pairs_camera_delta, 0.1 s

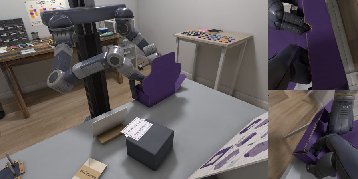R 27 29 836, 12 96 26, 78 -25 57, 24, tips 16 29 123, 23 68 125, 6 68 124, -10 41 61, -21 40 55. L 167 1 892, 63 76 12, 39 -45 81, 0, tips 17 -43 122, 23 -56 124, 9 -54 124, -10 -43 56, -22 -42 51. Base. Camera 473, -5 -87 -50

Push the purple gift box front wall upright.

R: position x=+1 y=+1 z=+0 rotation rx=+0.5 ry=+0.5 rz=-0.8 grip=-22 thumb thumb_x=+0 thumb_y=+17 thumb_z=-5 index index_x=-1 index_y=-8 index_z=-2 middle middle_x=+0 middle_y=-4 middle_z=-1 ring ring_x=+0 ring_y=+0 ring_z=+0 little little_x=+0 little_y=+0 little_z=+0 | L: position x=-1 y=+6 z=+5 rotation rx=+0.8 ry=-0.1 rz=+0.4 thumb thumb_x=+2 thumb_y=-25 thumb_z=-13 index index_x=-2 index_y=+11 index_z=-5 middle middle_x=-3 middle_y=+13 middle_z=-7 ring ring_x=+0 ring_y=+0 ring_z=+0 little little_x=+1 little_y=+1 little_z=+0 | base forward=+0 left=+0 turn_left=+0.0
